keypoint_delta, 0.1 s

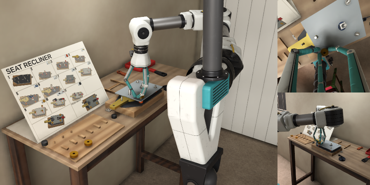R 14 640 1273, 0 100 0, 100 0 -2, 29, tips 0 -22 198, 20 13 199, -14 -10 193. Base. Camera 708, 0 44 90, 100 -1 0

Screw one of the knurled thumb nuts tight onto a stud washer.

R502501500482500500519500500t500495501i503501500m480526507 B500500500
